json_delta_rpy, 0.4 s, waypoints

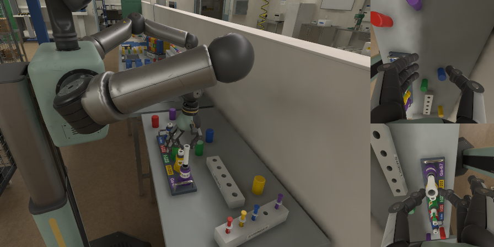R 400 -119 207, -6 1 -100, -98 17 6, 20, tips 0 -21 144, 23 78 145, 0 17 146, -23 77 145. L 621 298 220, 1 0 -100, 99 -13 1, 56, tips 0 38 145, 23 -36 147, 0 -36 147, -23 -36 147. Base. Camera 85 -775 721, 37 79 -49, 91 -41 2

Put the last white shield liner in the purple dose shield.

{"right": {"position": {"x": -2.4, "y": 1.4, "z": -25.6}, "rotation": {"roll": 0.3, "pitch": -1.3, "yaw": 0.0}, "grip": 0.04, "thumb": {"thumb_x": 0.0, "thumb_y": 10.6, "thumb_z": -3.8}, "index": {"index_x": 0.0, "index_y": -0.4, "index_z": 0.2}, "middle": {"middle_x": 0.0, "middle_y": -13.9, "middle_z": -5.3}}, "left": {"position": {"x": 0.2, "y": -0.2, "z": -0.3}, "grip": 0.44, "thumb": {"thumb_x": 0.0, "thumb_y": -0.4, "thumb_z": 0.0}, "index": {"index_x": 0.0, "index_y": -0.7, "index_z": 0.1}, "middle": {"middle_x": 0.0, "middle_y": 0.4, "middle_z": 0.0}, "ring": {"ring_x": 0.0, "ring_y": -0.3, "ring_z": 0.0}}, "base": {"forward": -0.1, "left": -0.1, "turn_left": 0.0}}
